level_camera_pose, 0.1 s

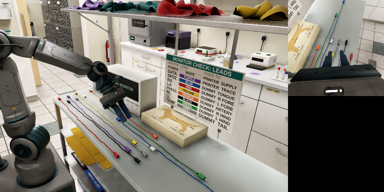R -69 436 776, 54 77 -32, -51 0 -86, 25. Base. Camera 1437, 0 40 92, 100 -1 0
R483609444554577468449500414025 B500500500

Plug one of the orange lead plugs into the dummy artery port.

R483613444
